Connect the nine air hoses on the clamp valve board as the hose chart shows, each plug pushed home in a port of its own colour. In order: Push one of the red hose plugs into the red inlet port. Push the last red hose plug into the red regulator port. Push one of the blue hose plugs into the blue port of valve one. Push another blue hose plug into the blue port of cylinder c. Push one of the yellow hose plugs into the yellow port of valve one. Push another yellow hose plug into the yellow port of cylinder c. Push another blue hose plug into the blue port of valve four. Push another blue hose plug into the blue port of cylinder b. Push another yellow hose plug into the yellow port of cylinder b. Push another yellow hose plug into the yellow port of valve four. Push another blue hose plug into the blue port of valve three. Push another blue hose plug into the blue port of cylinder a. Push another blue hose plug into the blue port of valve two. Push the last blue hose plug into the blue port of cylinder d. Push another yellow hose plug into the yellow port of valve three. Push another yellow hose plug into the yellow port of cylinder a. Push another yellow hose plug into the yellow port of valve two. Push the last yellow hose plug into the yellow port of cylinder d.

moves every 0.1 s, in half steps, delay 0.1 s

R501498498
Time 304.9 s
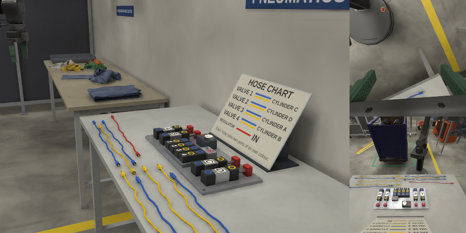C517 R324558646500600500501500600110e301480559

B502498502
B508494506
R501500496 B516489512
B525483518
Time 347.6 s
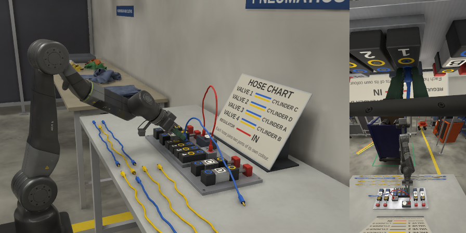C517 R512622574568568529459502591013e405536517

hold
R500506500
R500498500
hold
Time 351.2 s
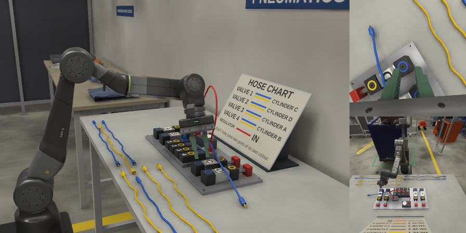C517 R527613502516590460401517499024e429542515

R532500438470478512500
R532504438470478514500
R529512445472480513500
R521518460478484510500
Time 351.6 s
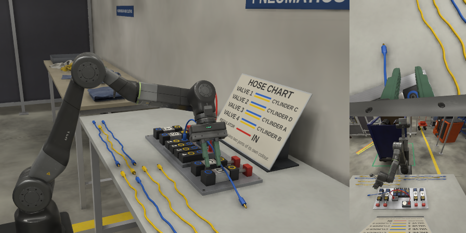C517 R535615489515581444402505480024e437546515

R511520479485488506500
R504512491492494502500
hold
hold
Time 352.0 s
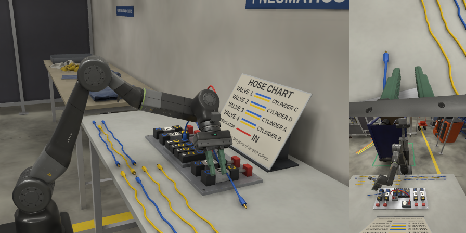C517 R537618486516578439403500475024e440547515

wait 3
R496498501
hold
hold
R517502494504498501500
R537508484509496502500
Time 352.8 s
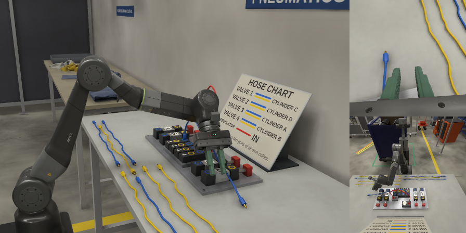C517 R537618486516578439403500474024e441548515

R551522475516492504500
R554534470522488507500
R551540466525486508500
R544540468525488508500
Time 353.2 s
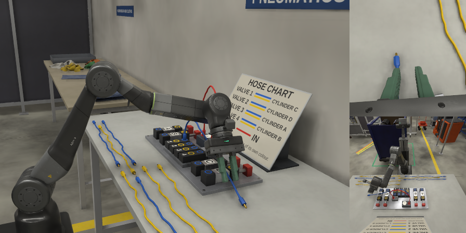C517 R548624480516586452405500468024e451554510

R528538479518490506500
R514534488511494501500
R503524495
R498516500
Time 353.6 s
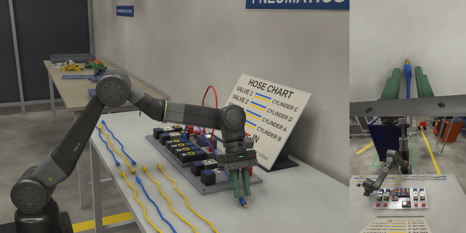C517 R554632476515592463407500462024e456558507

R498508500500500500500
R498502500
hold
hold
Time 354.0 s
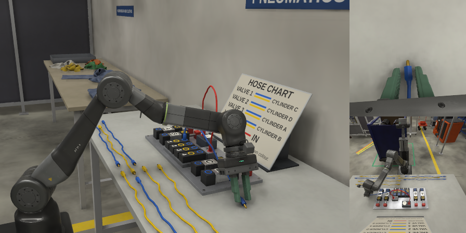C517 R554634476515592463407500462024e457558507

R496498501500500500476
hold
R498498500
hold
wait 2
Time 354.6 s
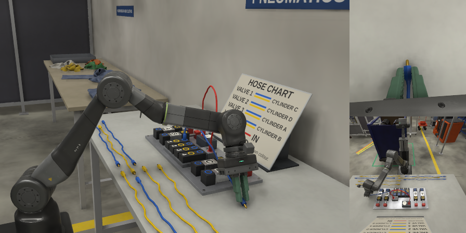C517 R554634476515592463407500462012e457558507

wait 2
R496482507504504499500
R496466516507508496500
R496460524515516492500
R495466530522524490500
R494470533524526490500
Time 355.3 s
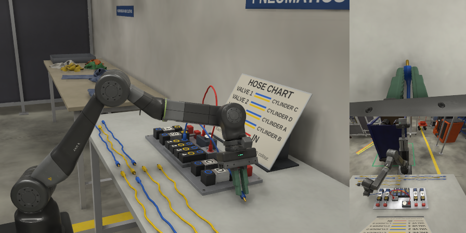C517 R554628479516594470404507471012e454556507

R492474535525526492500
R491476537526528489500
R488478536526528489500
R485478537526528489500
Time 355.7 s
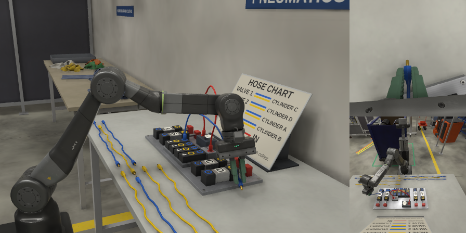C517 R552623487518597484402518494012e450553507

R483480537526528489500
R480482536526526489500
R478484536524526490500
R478484534524528490500
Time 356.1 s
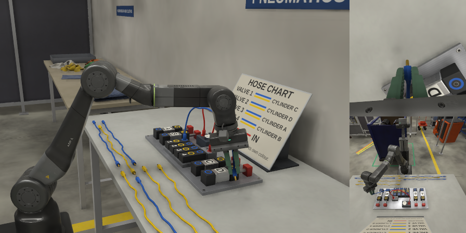C517 R549619495524597499405524519012e442548507

R475484533526528489500
R471486532526526489500
R469486531524526490500
R468488529524526490500
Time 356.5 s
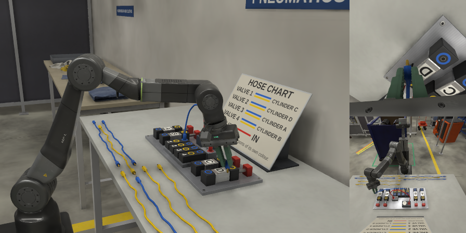C517 R543616502533594512413525543012e432543506

R466490527526526489500
R466490527526528489500
R463490526524528490500
R463492526524526490500
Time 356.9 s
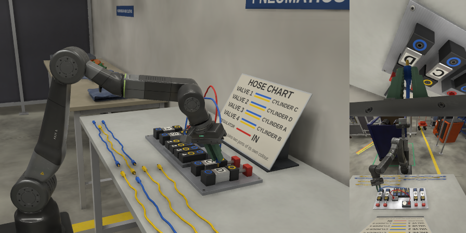C517 R537614508544587521427521565012e420538506

R463494524527526491500
R462496522527528491500
R462498522524528490500
R463498524524526490500
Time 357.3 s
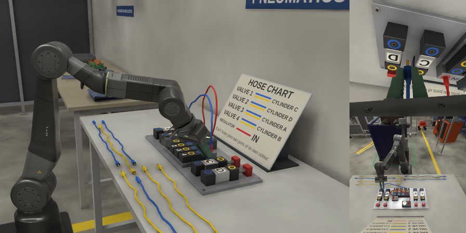C517 R529614513555579527444512582012e407535505

R465502525524524490500
R477510524518518491500
R489516521511512495500
R498512515
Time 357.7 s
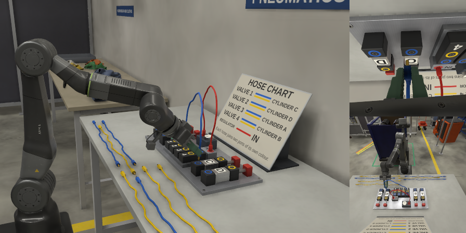C517 R523615518565570529458502591012e400534505

hold
hold
hold
hold
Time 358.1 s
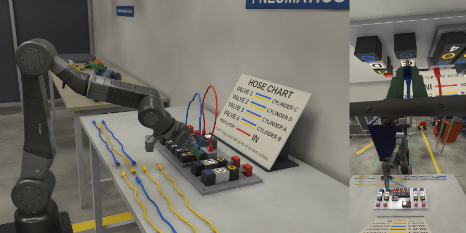C517 R523616520565570529459501591012e400534505

hold
R500500500
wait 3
R500506498
R500512498
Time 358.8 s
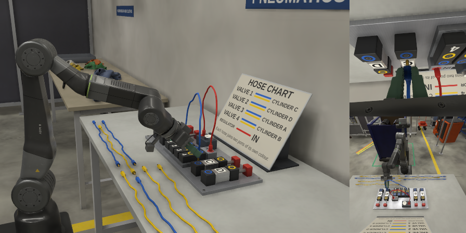C517 R523617519565570529459501591012e401535505

R500516500500502500500
R500516500
R500518500
R500520500
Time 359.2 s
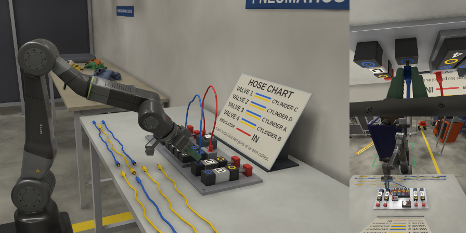C517 R523620519566570528460501592012e403535506

R500522500
R500524500
R500522500
hold
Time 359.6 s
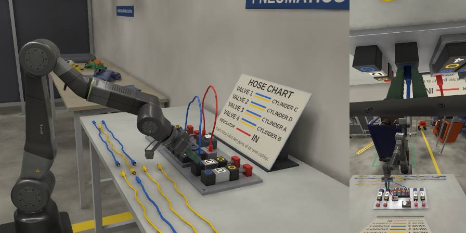C517 R523622519567569529460501592012e403535506

hold
R500508500
R500500500
R500498500499500504500
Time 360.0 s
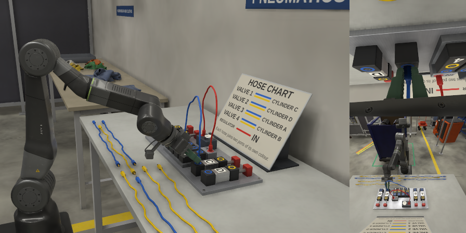C517 R523622519566570528460501592012e403535506

hold
hold
R500498500500500500515
R500498500500500500512
hold
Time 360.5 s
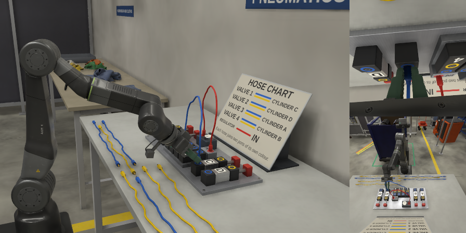C517 R523622519565570529460500592014e403535506

hold
R498498499
R491492496501504506500
R482486492505510513500
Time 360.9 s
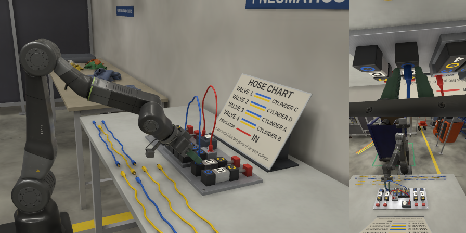C517 R523621519565571528460500592024e402535506

R477482491507516521500
R477484491511520526500
R478486493512522530500
R476486496512522530500
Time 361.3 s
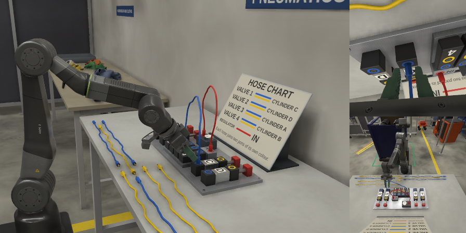C517 R518618517556579526473488596024e400534505

R475486500512522530500
R474488504510522531500
R475490506510522531500
R475490506512522530500
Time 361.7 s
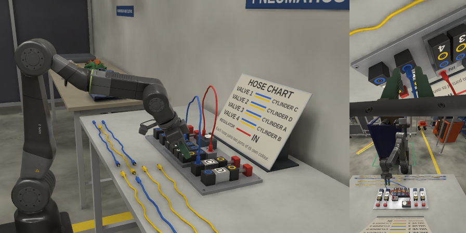C517 R513615517541588524494476597024e401535505

R475490506512522530500
R475490508512522530500
R475490508512522530500
R475490508512522530500
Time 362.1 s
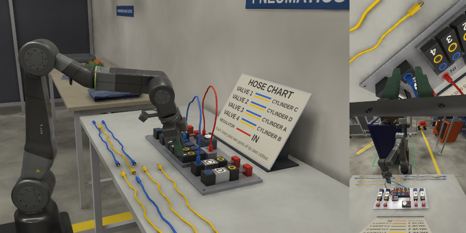C517 R507613519524593527517469593024e404535506

R473490509512522530500
R473490509512522530500
R476492510512520530500
R476494510512520530500
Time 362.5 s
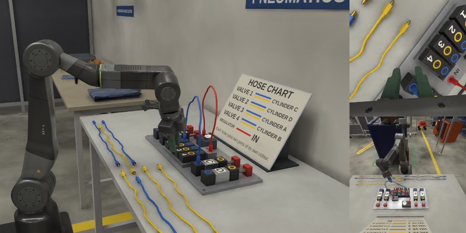C517 R502611521508594532540467586024e407535506

R476500510512522530500
R476508510512522530500
R480516509512522530500
R485520508512522530500
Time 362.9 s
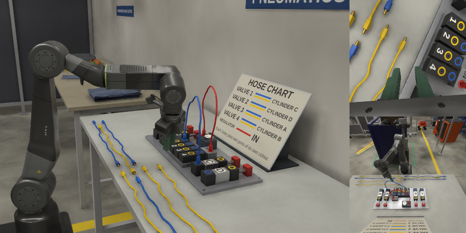C517 R497612523492591541560472575024e412536506

R489524505512522530500
R492526502512522530500
R494526501512522530500
R496526501512522530500
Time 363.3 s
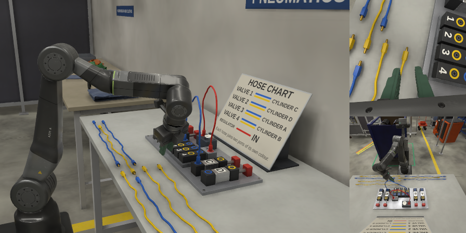C517 R495617524480584551577482561024e420539504

R496526501512522530500
R496526501511520528500
R496526501508516523500
R498524500506512517500
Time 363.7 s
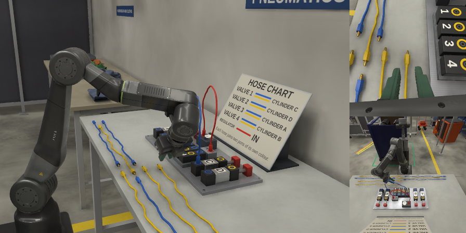C517 R495623524471574561588496546024e428541502

R498514500
R498504500500502502500
hold
hold
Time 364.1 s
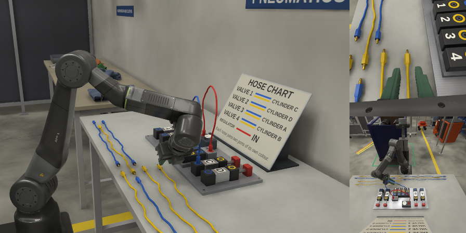C517 R495626524470571564591500543024e430542502

R485512529497504497500
R472524554493506496500
R473530550495504497500
R485532531
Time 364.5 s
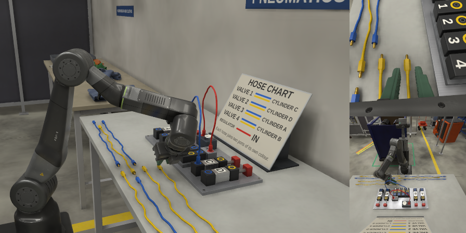C517 R491630532473573563592500540024e426541505

R493530514
R497522505
R498512500
hold
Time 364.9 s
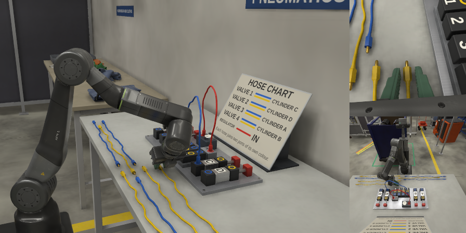C517 R490636534473573563592500540024e428541506

hold
R498500500500500500476
hold
hold
hold
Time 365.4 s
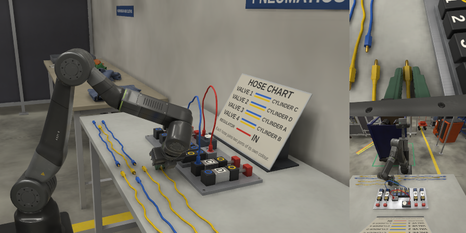C517 R490636534473573563592500540014e428541506

hold
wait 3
R498482500496496493500
R498464500494490485500
R497456503490482478500
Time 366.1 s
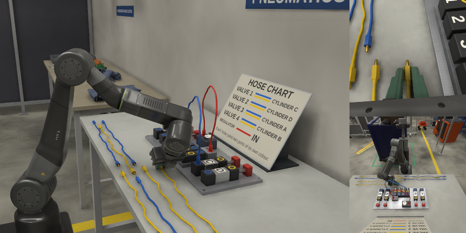C517 R490633534474575561591497542014e424540506

R497458503489478472500
R497458505488478470500
R496458507488478470500
R494458508489478472500
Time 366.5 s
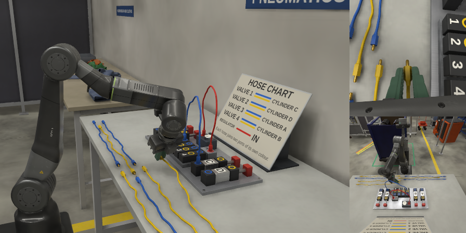C517 R490624535482584551581483557014e413537507

R494458510489478472500
R493460514486476470500
R492462518486476470500
R493466522488478470500
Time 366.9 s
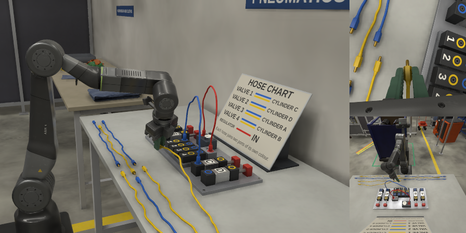C517 R489615538493591540564473572014e402535507

R494468524490478469500
R493472529488478470500
R494476534489478472500
R497480538489478472500
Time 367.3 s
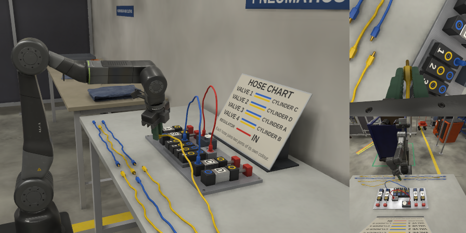C517 R487609544508594532544468584014e393534505

R499484537488478470500
R502488539488476470500
R506494540488476470500
R512498538488478470500
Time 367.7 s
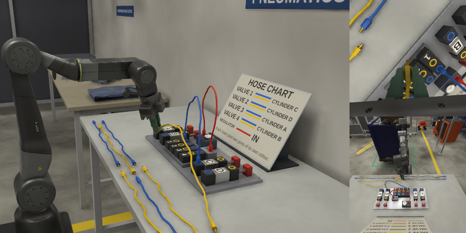C517 R488606552524594526521469593014e389534504

R516502537488478470500
R519504534488478470500
R523508533491478471500
R524514529491476471500
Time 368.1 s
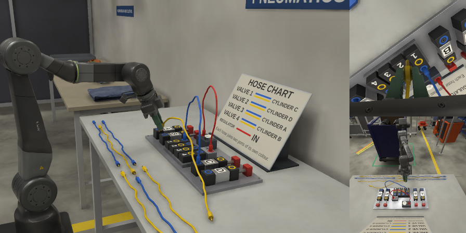C517 R491607560540588523499475597014e389534504

R525516527488476470500
R527518524488478470500
R528520520488478470500
R529522517488478470500
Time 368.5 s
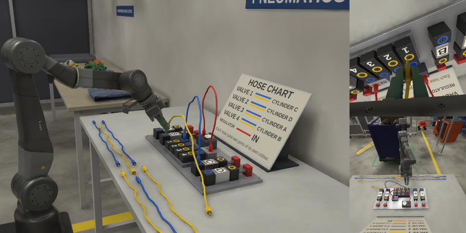C517 R497610566555580524477486596013e392534507

R529522515488478470500
R528524514492482475500
R524522513494486483500
R514512507498492490500
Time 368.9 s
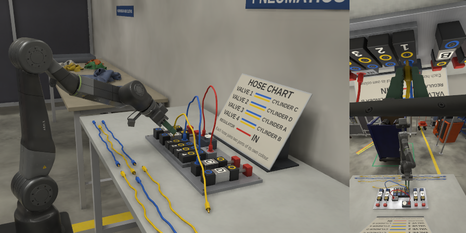C517 R504616570566570528461500592013e396534511

R504502501499498496500
hold
hold
hold
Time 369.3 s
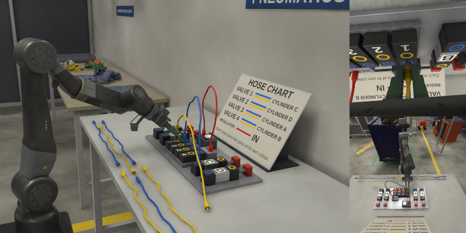C517 R505617571567569528459502591013e397534511

hold
hold
R498506499
R498512499
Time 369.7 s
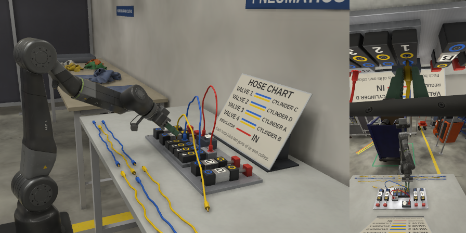C517 R505617571567569528460502591013e397534511

R500516498
R500516500
R500518500
R500520500
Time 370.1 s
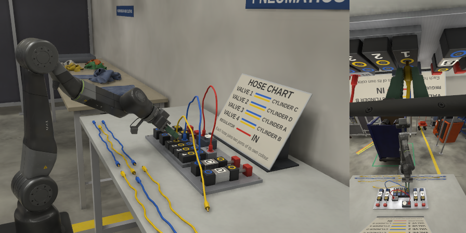C517 R505620571567568528460502591013e398535512

R500522500
R500524500
R500522500
hold
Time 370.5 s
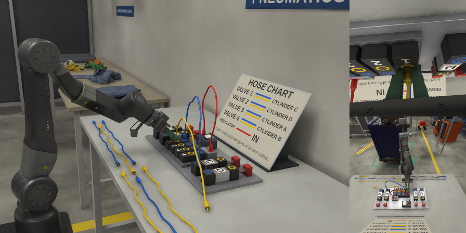C517 R505622571568567529460502591013e399535513

hold
R500508500
R500500500
R500498500
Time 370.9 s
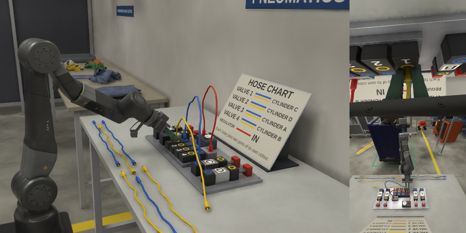C517 R505622571568568529460501591013e399535513

hold
hold
R500498500500500500514
R500498500500500500510
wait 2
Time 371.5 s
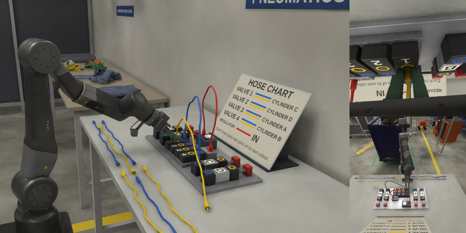C517 R505622571567569528460502591013e399535513

hold
hold
R497498497
R483486490497498503500
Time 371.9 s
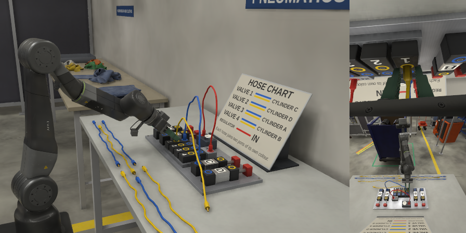C517 R505622571567569528460502591023e399535513

R470474481493494504500
R469470458484488510500
R476474438475484517500
R487478425472480519500
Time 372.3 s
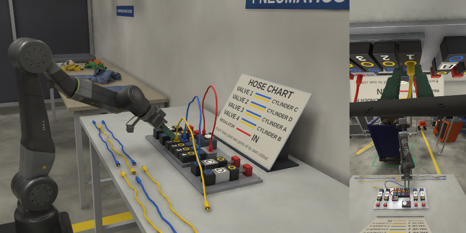C517 R499617564561575526454507588023e391534506

R498482418472480519500
R505486414472480519500
R509488413472480519500
R513488414471482518500
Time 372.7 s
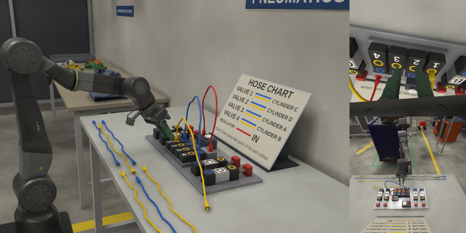C517 R499613546547587518439517577023e390534505

R515488414471482518500
R517490413471482518500
R519490413469482518500
R519490413469482518500
